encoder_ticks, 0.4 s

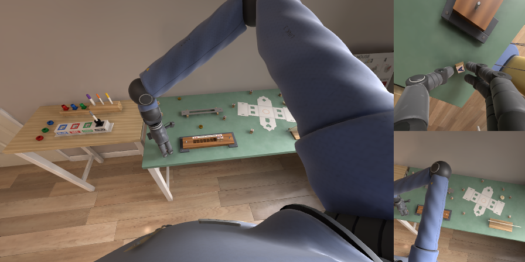R joints 105 5 -119 115 -61 4 -7, 552 104 830, -4 -3 -100, -91 -41 5, 25, tips 0 -25 177, 15 23 178, -15 23 178. Torso joints 675. Base. Camera 132 -13 1484, 62 -8 -78, -14 -99 0
3240,2102,698,3362,1359,2099,1968,25,0,-25,177,15,23,178,-15,23,178,675,0,0,2048

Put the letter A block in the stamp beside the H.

3240,2103,698,3363,1359,2098,1968,13,0,-18,177,15,16,178,-15,17,178,675,0,0,2048
